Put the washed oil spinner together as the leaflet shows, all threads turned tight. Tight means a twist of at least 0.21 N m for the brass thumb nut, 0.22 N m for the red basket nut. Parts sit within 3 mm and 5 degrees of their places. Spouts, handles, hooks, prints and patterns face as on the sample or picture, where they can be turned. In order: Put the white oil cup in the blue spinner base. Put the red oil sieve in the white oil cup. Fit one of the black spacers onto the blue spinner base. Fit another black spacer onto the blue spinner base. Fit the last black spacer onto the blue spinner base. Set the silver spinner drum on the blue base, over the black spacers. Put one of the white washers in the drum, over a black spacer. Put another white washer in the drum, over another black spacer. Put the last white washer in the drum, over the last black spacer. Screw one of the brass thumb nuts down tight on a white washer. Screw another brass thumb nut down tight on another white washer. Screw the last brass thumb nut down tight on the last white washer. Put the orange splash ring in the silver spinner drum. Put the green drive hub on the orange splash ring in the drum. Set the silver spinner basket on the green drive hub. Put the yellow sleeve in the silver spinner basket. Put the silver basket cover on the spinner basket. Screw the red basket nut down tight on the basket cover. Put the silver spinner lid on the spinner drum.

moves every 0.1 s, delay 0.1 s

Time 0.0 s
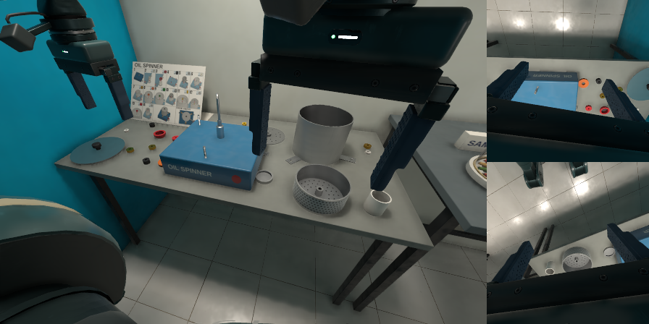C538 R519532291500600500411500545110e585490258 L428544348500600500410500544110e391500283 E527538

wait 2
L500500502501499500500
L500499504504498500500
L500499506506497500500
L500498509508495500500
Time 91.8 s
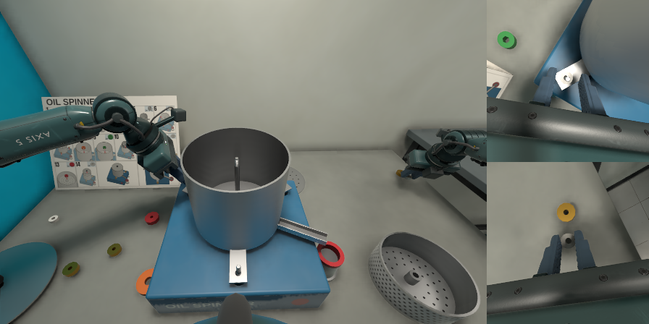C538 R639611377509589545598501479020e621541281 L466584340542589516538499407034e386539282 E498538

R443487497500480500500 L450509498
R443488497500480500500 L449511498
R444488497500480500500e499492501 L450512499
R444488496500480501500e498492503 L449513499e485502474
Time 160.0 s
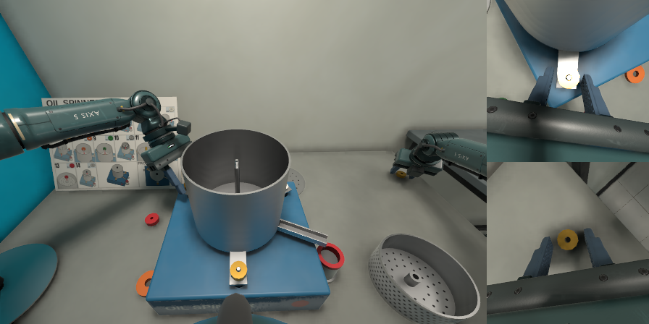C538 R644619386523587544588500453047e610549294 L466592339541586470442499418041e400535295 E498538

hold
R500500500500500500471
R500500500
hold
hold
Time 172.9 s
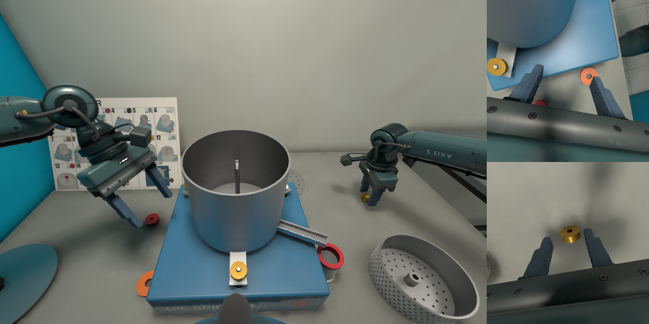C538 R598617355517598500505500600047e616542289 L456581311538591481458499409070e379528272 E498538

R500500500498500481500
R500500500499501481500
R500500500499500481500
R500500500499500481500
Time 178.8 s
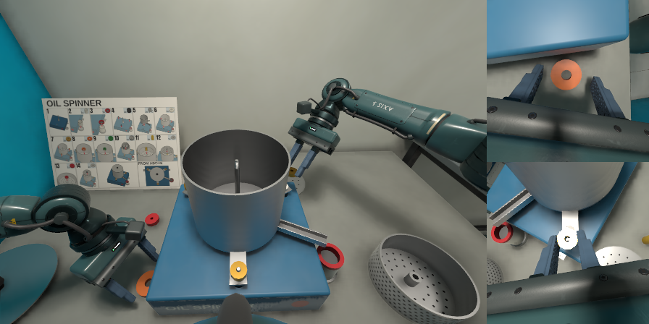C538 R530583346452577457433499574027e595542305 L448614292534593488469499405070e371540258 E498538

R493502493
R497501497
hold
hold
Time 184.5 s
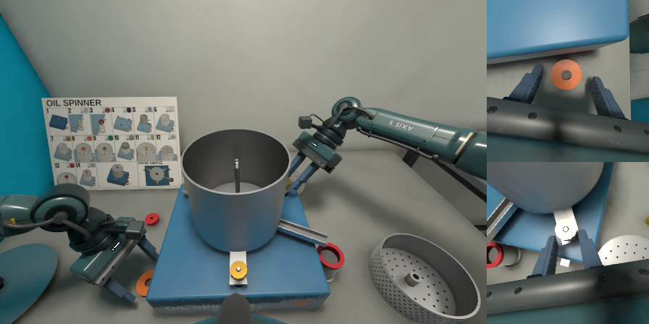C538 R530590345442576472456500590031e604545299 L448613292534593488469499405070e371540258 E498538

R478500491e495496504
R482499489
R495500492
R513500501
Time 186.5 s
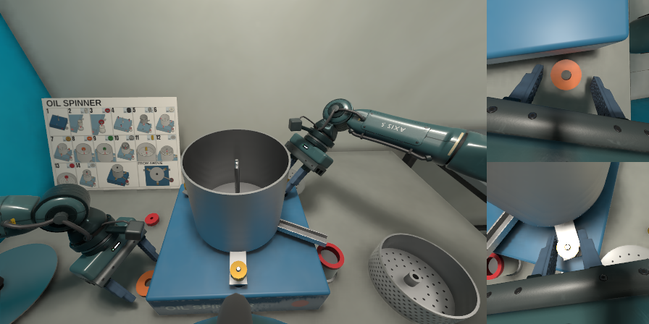C538 R524591341442577472455500589031e603546299 L449614292534593488469499405070e371540258 E498538

R522499509
R517500511
R504500509
R486500500
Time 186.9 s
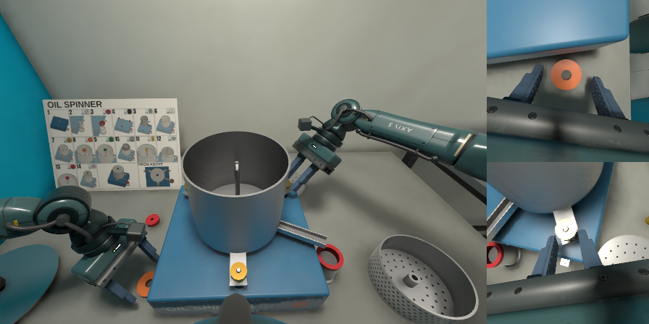C538 R530591344442576472456500590031e605546298 L448615292534593488469499405070e371540258 E498538

R477501491
R482500489
R496500492
R513500501
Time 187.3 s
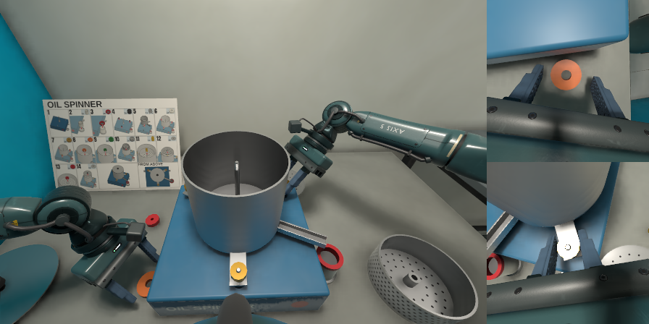C538 R524592341442577472455500590031e603546299 L449615292534593488469499405070e371540258 E498538

R523500509
R517500511
R503501508
R486501499
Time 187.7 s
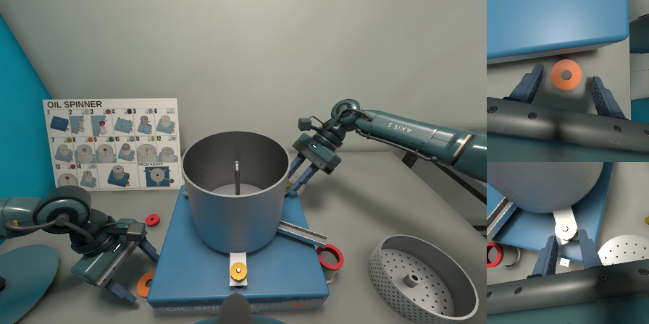C538 R530591344442576472456500590031e604546298 L448615292534593488469499405070e371540258 E498538

R478500491
R483500489
R496500492
R513500501
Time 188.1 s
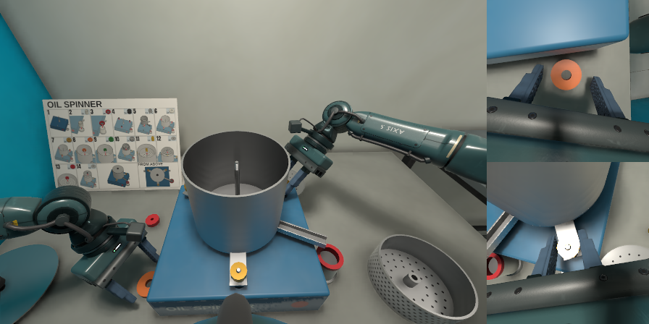C538 R524592341442577472455500589031e603547299 L448615292534593488469499405070e371540258 E498538

R523500508
R520500507
hold
hold
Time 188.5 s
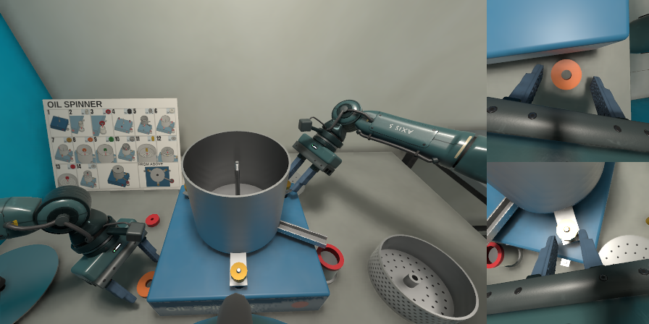C538 R530592343442576472456499590032e605547298 L448615292534593488469499405070e371540258 E498538

hold
R499500503
R495500506
R485500500
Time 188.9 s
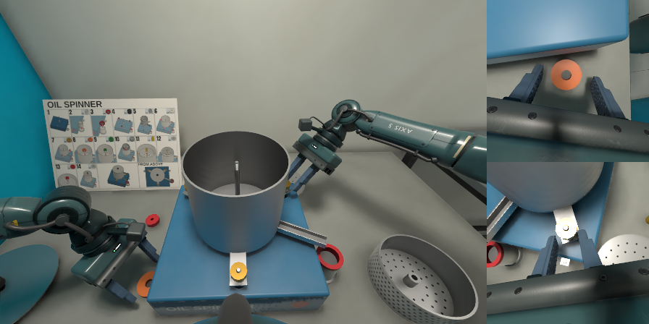C538 R530592345442577472456500590032e604547299 L448615292534593488469499405070e371540258 E498538

R477500491
R482500489
R496499492
R513500501
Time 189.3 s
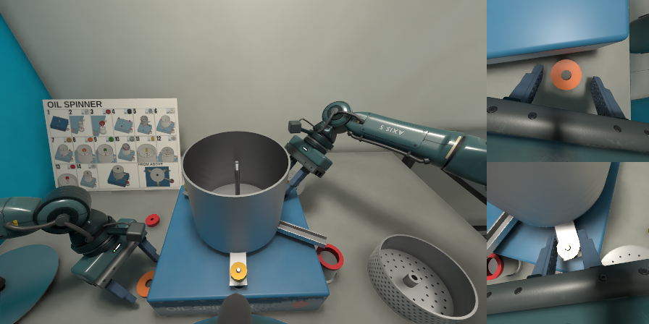C538 R524592341442577472455500589031e603547299 L449615292534593488469499405070e371540258 E498538

R522500509
R517500511
R504500508
R487500500
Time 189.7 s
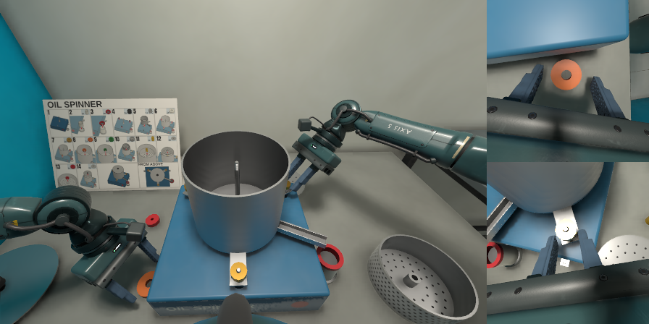C538 R530592344442576472456499590031e604547298 L448615292534593488469499405070e371540258 E498538

R478500491
R482500489
R495500492
R513500501
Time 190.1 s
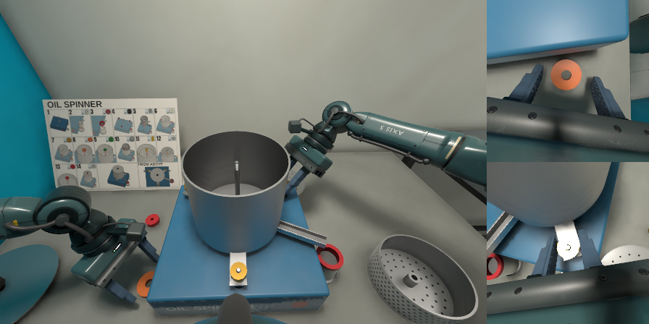C538 R524592341442577472455500590031e604548299 L449615292534593488469499405070e371540258 E498538

R523500509
R518500511
R503500509
R486500500
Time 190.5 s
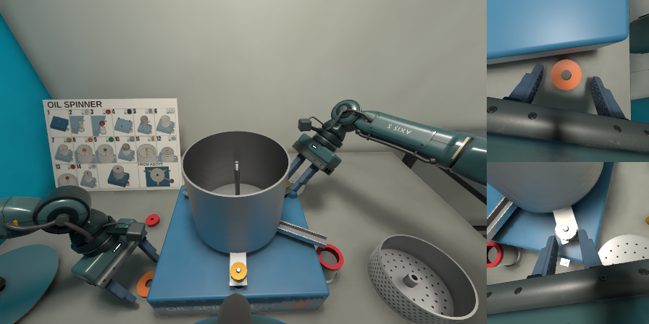C538 R530592344442576472456500590031e604548298 L448615292534593488469499405070e371540258 E498538

R477500491e495497504
R481500488
R494500491
R513501501
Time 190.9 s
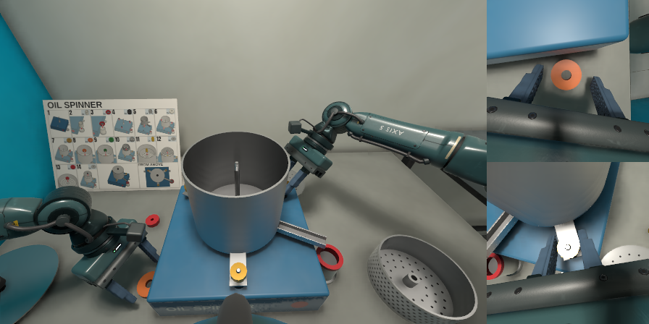C538 R524592341442577472455500590031e604547299 L449615292534593488469499405070e371541258 E498538

R523500509
R518500512
R505500509
R487500500
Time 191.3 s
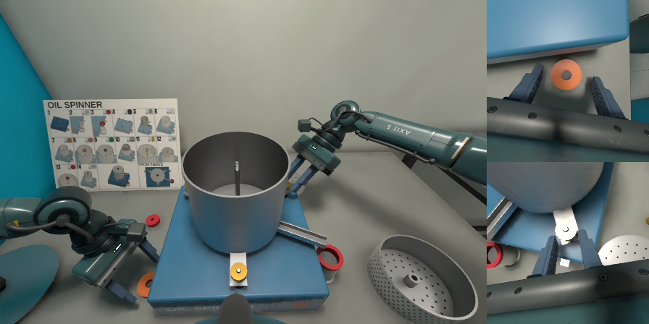C538 R530592344442576472456500590031e604548298 L448615292534593488469499405070e371541258 E498538

R477500491
R478500487
R492500490
R506500498500501500500
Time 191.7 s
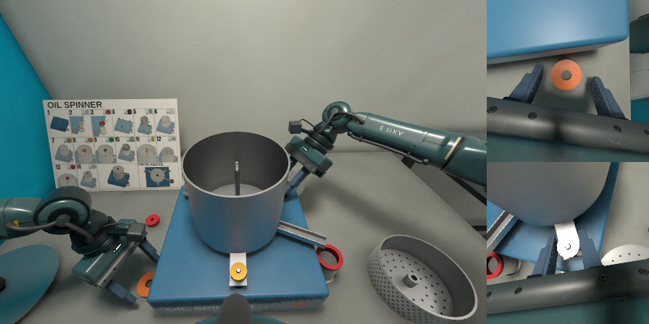C538 R524592341443577472455500589031e604548299 L449615292534593488469499405070e371541258 E498538

R512500504
R510500505
R505500504
hold
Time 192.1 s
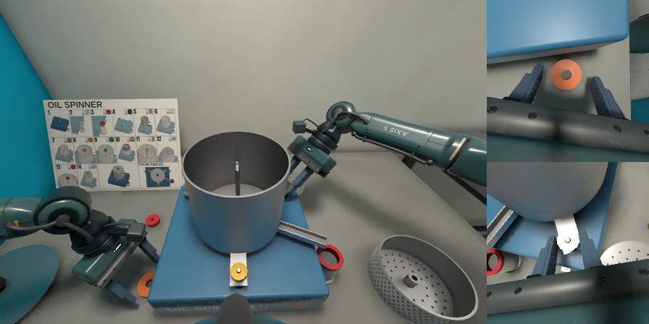C538 R527592343442577472456500590031e604548299 L448615292534593488469499405070e371541258 E498538

R500500501
hold
hold
R500500500500500500469
hold
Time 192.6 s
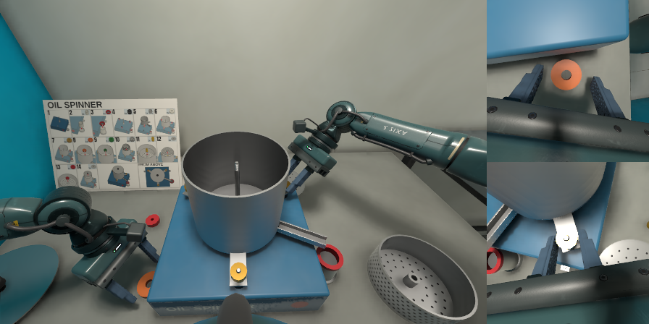C538 R527592343442577472456500590030e604548299 L448615292534593488469499405070e371541258 E498538

hold
hold
hold
R500500500500503500500
R500500500500506500500
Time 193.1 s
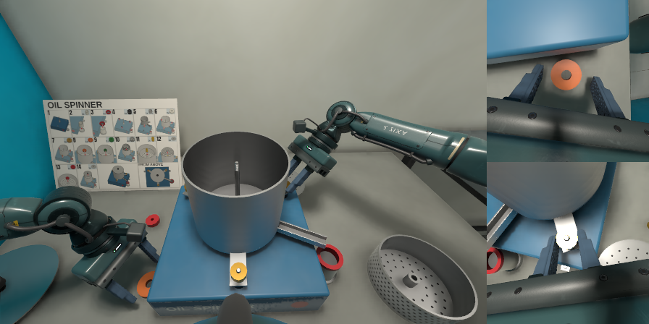C538 R527592343443577472456500590028e604548299 L448615292534593488469499405070e371541258 E498538

R499500500500507500500
R499500500500507500500
R500500500500507500500
R500500501500507500500
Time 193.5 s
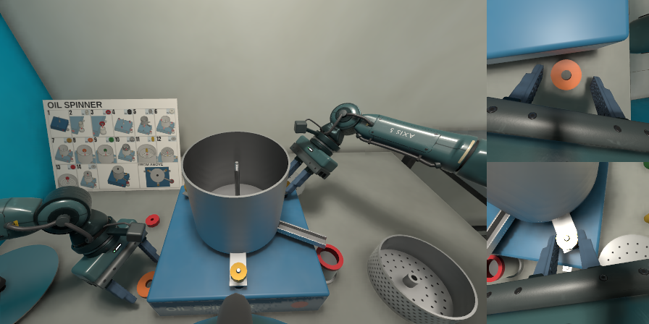C538 R527592343440577478465500594028e606548297 L448615292534593488469499405070e371541258 E498538

R500500501500507500500
R500500500500507500500e507496494
R500500500500507500500
R499500500500508500500
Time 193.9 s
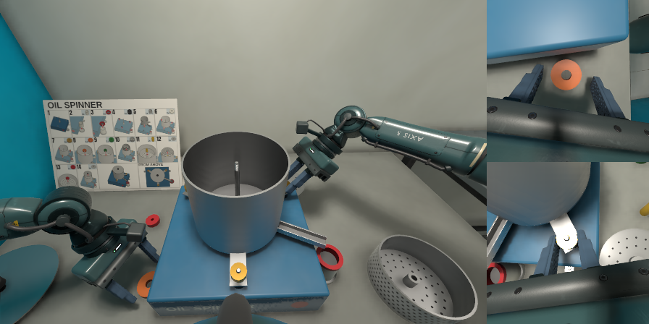C538 R527592343438577484475500597027e609547295 L448615292534593488469499405070e371541258 E498538

R499500501500507501500
hold
R500500500500500500500
hold
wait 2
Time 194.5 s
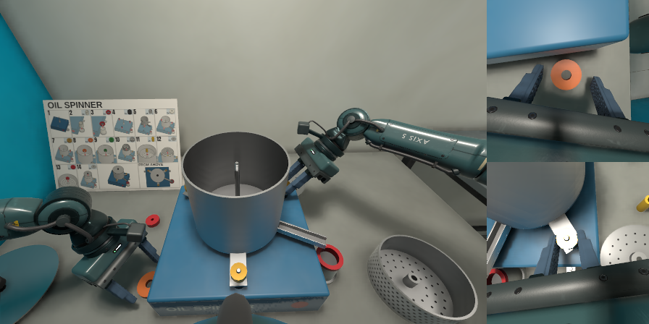C538 R527592343437577488481500598027e611547293 L448615292534593488469499405070e371541258 E498538

hold
hold
R500500500500502500500
R500500500500504500500
R500500500500504500500
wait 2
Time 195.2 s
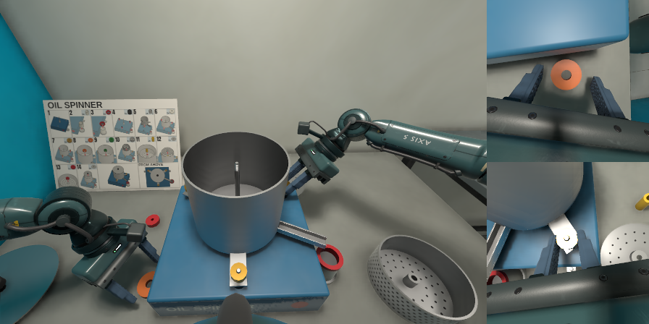C538 R527592343437577489483500599027e611547293 L448615292534593488469499405070e371541258 E498538

R500500500500502500514 L500504500
L500508500
R500500500500501500500 L500513500
L499516500
L500514500
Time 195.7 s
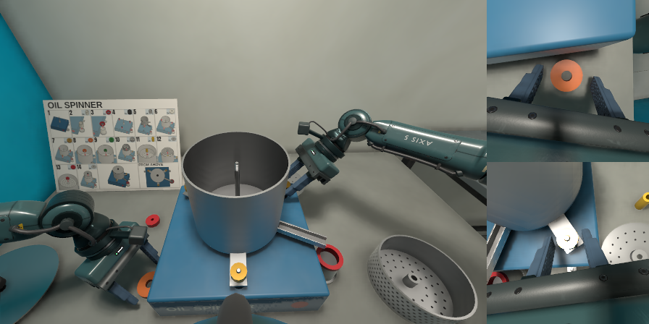C538 R527592343437577490484500599041e612547292 L448619292534593488469499405070e372542260 E498538

L500510500
L500505500
hold
hold
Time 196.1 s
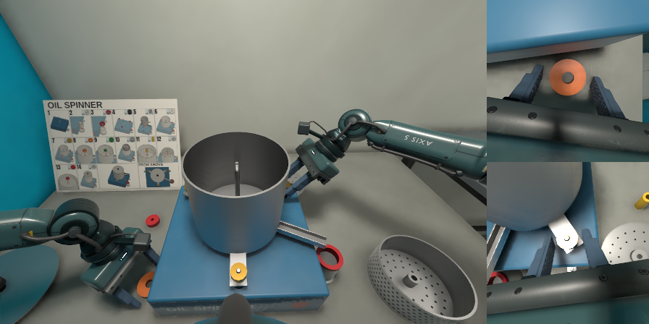C538 R527592343437577490484500599041e612547292 L448623292534593488469499405070e372543260 E498538

L500500500500500500474
hold
hold
hold
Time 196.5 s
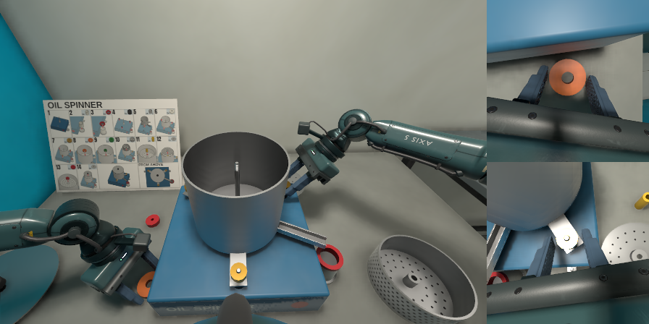C538 R527592343437577490484500599041e612547292 L448623292534593488469499405053e372543260 E498538

hold
hold
L500500500500500500494
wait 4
R500494500 L500494500
R501487500 L500486500
R505478497500500498500 L500473500
